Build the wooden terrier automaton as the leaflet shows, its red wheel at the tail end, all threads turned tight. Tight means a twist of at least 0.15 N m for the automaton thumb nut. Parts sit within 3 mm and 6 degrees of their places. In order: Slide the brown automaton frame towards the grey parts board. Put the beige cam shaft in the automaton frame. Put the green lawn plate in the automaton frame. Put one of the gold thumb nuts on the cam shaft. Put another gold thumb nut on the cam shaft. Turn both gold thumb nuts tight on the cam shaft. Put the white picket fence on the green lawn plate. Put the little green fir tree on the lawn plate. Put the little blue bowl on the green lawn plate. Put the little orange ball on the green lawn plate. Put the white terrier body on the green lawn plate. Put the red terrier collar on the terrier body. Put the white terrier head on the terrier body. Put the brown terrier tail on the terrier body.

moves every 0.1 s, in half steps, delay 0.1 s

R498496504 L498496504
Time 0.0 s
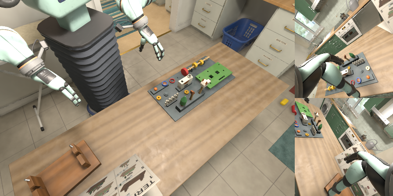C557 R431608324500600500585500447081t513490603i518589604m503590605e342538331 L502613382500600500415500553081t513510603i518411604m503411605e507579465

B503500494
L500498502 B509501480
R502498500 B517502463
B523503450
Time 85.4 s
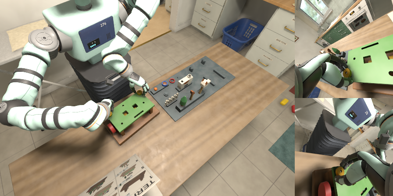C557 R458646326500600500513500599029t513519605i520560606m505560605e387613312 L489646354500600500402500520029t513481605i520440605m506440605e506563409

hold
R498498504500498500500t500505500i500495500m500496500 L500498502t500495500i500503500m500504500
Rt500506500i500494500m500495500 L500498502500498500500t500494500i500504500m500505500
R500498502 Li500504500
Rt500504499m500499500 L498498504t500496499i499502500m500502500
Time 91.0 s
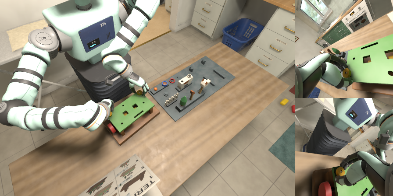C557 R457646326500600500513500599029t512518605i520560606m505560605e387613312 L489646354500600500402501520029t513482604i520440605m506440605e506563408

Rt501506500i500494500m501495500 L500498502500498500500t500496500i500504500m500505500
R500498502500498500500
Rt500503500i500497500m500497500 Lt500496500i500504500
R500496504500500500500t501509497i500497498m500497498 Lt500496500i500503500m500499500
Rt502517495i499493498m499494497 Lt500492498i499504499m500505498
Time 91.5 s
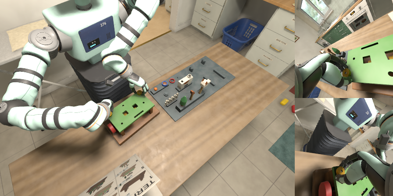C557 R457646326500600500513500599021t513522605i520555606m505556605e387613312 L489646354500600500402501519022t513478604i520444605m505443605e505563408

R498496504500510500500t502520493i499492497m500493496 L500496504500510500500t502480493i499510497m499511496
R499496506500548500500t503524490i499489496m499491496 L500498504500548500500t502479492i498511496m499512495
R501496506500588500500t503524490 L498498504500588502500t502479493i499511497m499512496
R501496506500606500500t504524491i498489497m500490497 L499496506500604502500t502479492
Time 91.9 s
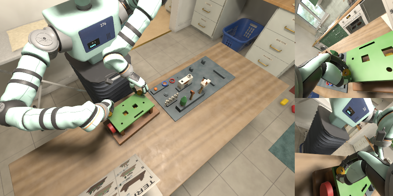C557 R457647326500600500538500593017t511524604i520553604m505554604e378613313 L489647354500600500410500544016t513474603i520446604m504445605e515566413

R501496506500608500500m500491497e421488516 L501496506498606500500t502478491i498511497m501512495
R501496506500608498500t505523492i498490497m500492498 L500496504498608500500
R501496506500608498500t504520494i499492498m500494498 L500498504500608502500t501482493i498509497m501511496
R501496506500606498500t504516496i499495499m500497499 L500498504500606502500t500485495i499507498m500509497
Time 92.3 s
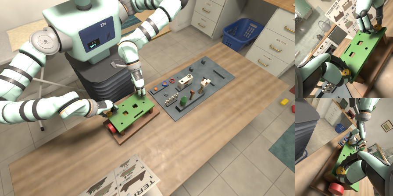C557 R457647326499600500594501535017t511524604i520553605m505553604e363607316 L489646355501600501471500596016t513474604i520447605m505445605e536579427

R501496506500604498500t504510497i499497499m500499499 L500498504500604502500t500489497i499505499m500507498
R501496506500602498500t504508498i500499499m499500500 L500498504500600502500t500492498i499503499m500506498
R501498506500600498500t503505499i500499500m500500501 L500498502498598502500t500495498i499502499m501505498e517566508
R503498506500602500500t503506499m500498500 L500498502498602500500t500495499m501504499
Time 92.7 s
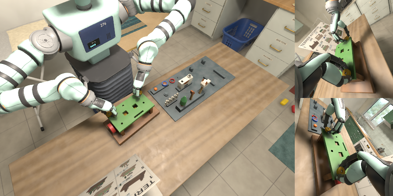C557 R457647327499600500591501458018t513524604i520554605m505555605e366604315 L489646355501600501548499588017t513475604i520446605m505445605e542590434

R502498504500606500500t502510498i499495499m500494498 L500498502500606500500
R502496502498610500500t501512496i499493497m500491496 L498498502500608500500t500489497i499504499m500506498
R500496502498608500500t501510497i499494498m500492497 L498496502500608500500t500485495i499506498m500508496
R500494502496574500500t500508498i499496499 L498496502500578500500m500508497
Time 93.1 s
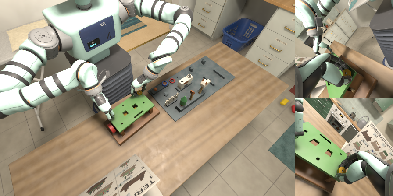C557 R458647327500600502531501405016t514526604i520553605m505556605e388598311 L489647355500600500597500526018t514476604i520446605m505445605e537602424

R498494502496530502500t501510497i499496499 L496496502500532500500t499485495i499507498m500509497
Rt501511496i499495498 Lt499484495
Rt501508498i500497499m500494498
Rt500505498i500498499m500495498 Lt499486496i499506499m500508497
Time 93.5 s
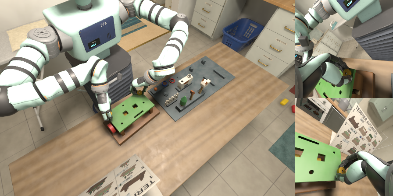C557 R458647327500600500508500400016t514526604i520553605m505556605e393594312 L489646355499600500600501502017t514476604i520447605m505446605e535603421

R498494502500502500500t500502500i500499500m500498499 Lt499493499i499502500m500503499
R498496504t499500500i499500500m499500500 L498496504500502498500t500500499i500499500m500499500
Rt500499500i500501500m500501500 Lt500501500
R498496504500498500500t500499500i500502500m500502500 L498498502500498500500t500501500i500498500m500498500
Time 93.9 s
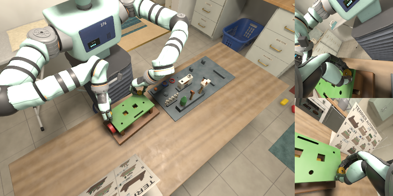C557 R458646327500600500508500400019t513524604i520554605m505557605e393594312 L489646355500600500600500501019t514477604i520446605m505445606e535603421

R498496504500470500500t500498500i500502500m500502500 L498498502500470500500t500501500i500497500m500498500
R498498504500432500500t500497500i500503500m500503500e432564499 L498498502500432500500t500502500i500496500m500497500
R498498502500412500500 L498496504500410500500i500498500
R496496500500406498500i500502500 L498496504498406500500t500502500
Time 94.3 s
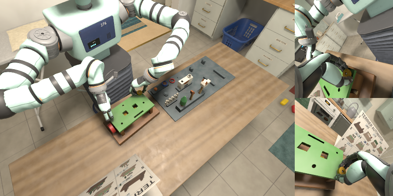C557 R458647327499600501541501409024t513522604i520557605m505560605e381603312 L489647355501600500593499535025t514480604i520443605m505442605e540600429

R498496502500404498500t500498500i500502500 L500496502498406500500i500499500m500498500
R500496502500404498500 L500496502498406500500t499501500i500498500
R500496500500406498500t499498500 L500496502498406500500
R498496500500406498500i500501500 L498496502498406502500
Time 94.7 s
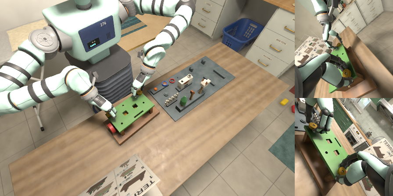C557 R457646327498600500592501460027t513520604i520559605m505561605e364606316 L489647355501600500546499589028t514481604i520441605m505440605e541586433

R500498500502406498500 L498496502500406500500
R500498500502406498500e510530497 L500496502500406500500i500499500
R500496500502406498500 L502496500498404498500
R500496500502406500500 L500496500500404498500
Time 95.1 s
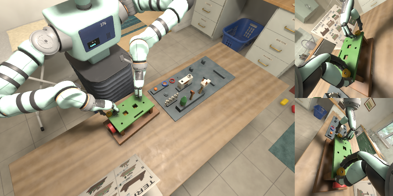C557 R457647327499600499595501531029t513519604i520560605m505561605e365611316 L489647355499600500475499597029t513481604i520440605m505440605e534578425

R500494502500406500500 L500496502500406498500
R500496504500404500500 L500496504500404498500
R500496504500404502500 L500494504502404498500
R500496504500406502500 L500496502502406498500
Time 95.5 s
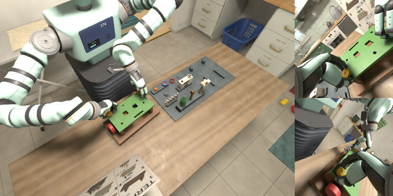C557 R457647326501600500550500587029t513519604i520560605m505561605e379615313 L489647354498600499417499555029t513481604i520440605m505440605e516567413

R502496504500434500500 L500496502502434496500
R502496502498474500500 L498494504502474498500
L498494504
hold
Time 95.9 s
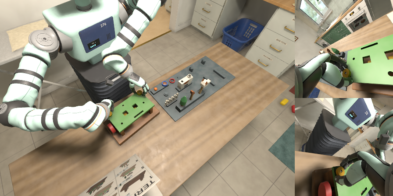C557 R457646326501600500513500599029t513519604i520560605m505561605e386614312 L489646354500600500402500519029t513481604i520440605m505440605e507564409

Rm500498500 Lt499499500m500502500
R500498502500498502500t500504500i500496500m500495500 Lt499495500i500504500m500505500
Rm500495500 L500498502500498500500m500505500
R500498504i500496500m500495499 Li500504500m500504500
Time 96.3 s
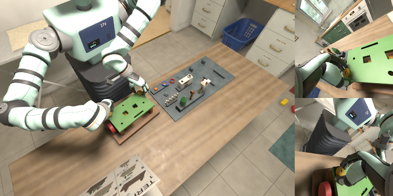C557 R457646326500600500513500599025t513520604i520558605m505558605e387614312 L489646354500600500402500519024t513479604i520441605m505442606e506564408

Rm500499499 L500498504t500499500i500499500m500502499
Rt501511497i499496499m500495498 Lt501491497i499503499m500506497
R498496504500502500500t502524492i499490497m500489496 L498498504500504500500t502484495i499506498m500509496
R498496504500534500500t504533485i498484494m499484493 L498498504500536500500t501488497i499505499m500507498
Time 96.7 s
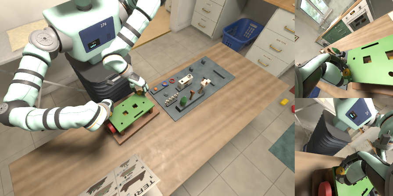C557 R457647326500600500513500599018t512524604i520555605m505553604e387614312 L489647354500600500402500520018t513474604i520444604m505444605e507564408

R499496506498580500500t504531486i498486495m499486494 L498496504500578500500t501488496i499505499m500508497
R499496506498604500500t505529487i498486495 L498496504498600500500t501485495i499506499m499510497
R501496506500608498500t505526489i498488496m500489495 L500498504498606500500t501482494i499507498m499511496
R501496506500608498500t505522492i499491498m500491497 L500496504500608500500t502481493i499508498m500512495
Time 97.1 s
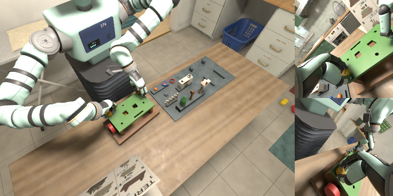C557 R457647326499600499575501567016t510524604i520553604m505552604e371613314 L489647354500600500438500578016t513474604i519445605m504445605e526572418

R501496506500608498500t505517495i499494499m500494498e441470516 L500498504500608500500t502480492i499508497
R501496506500606498500t505512497i500496499m500496499 L500498504498606502500t501479492i499510497m500514495
R501496506502604498500t505509498i500498499m501497499 L500498504500604502500t501481493i500508498m500512496
R501496506502602498500t505506499i500499500m501499500 L500498504500602500500t501482494i500507499
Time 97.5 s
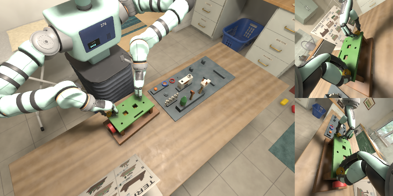C557 R458647327499600500600501491017t510523604i520553605m505553605e362605316 L489647355500600501515499599016t513474604i519446604m505445605e540584432

R501496506500600498500t505505499i499500500 L500498502498600500500t500485495i500505499m500509497e517556512
R501498506498602498500t505504499 L500498502500600500500t500489497i499502500m500507498e510578495
R503498508500606500500t504505499 L500498504500604502500t499492498i499500500m500505499
R503498506500608500500t503507498i500497499m500495498 L498498502500610502500t499494499i500499500m500504499
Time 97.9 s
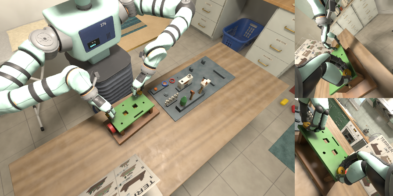C557 R457647327500600501564501423019t513523604i519555605m506555606e375604313 L489646355501600500580499560017t513475604i520446605m506445606e542598432

R502496504498608500500t502510497i500495498m499492497 L498498502500610500500t499496499m500503499
R500494502496588500500t501512497i499494498m499490496 L496498502500590500500t498497499i500499500
R498494502496544502500t501513496i499494498m499489495 L496498504500546500500t498498499m500503499
R498494504t501515495i499494498m500488495 L494496505m500502499
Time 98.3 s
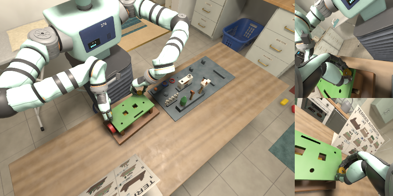C557 R458647327500600500509500400016t515525604i519553604m505555605e392595311 L489647355499600499600501503019t514476604i520445605m506445606e536604422

Rt500510497i500497499m500491497 Lt498495499i500502500m500503499
Rt500511497i500496499 Lt499490497i500504499m500505498
Rt500506498i500498499m500495498 Lt499494498i500502499m500503499
Rt500501500i500499500m500499500 Lt500499500i500499500m500499500
Rt500499500i499501500m500501500 L498496504502502500500t500501500i500497500
